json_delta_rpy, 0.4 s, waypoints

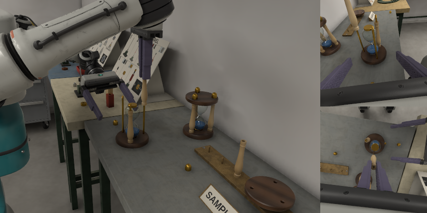R 488 -25 221, 0 0 -100, 14 99 0, 13. L 438 64 74, 7 -86 -50, -100 -8 0, 128. Base. Camera 65 -721 453, 53 76 -38, 83 -56 4

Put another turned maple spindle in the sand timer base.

{"right": {"position": {"x": -0.1, "y": -0.7, "z": -79.8}, "rotation": {"roll": 0.2, "pitch": 0.1, "yaw": 0.0}, "grip": 0.00}, "left": {"position": {"x": 0.3, "y": -0.1, "z": -0.2}}}
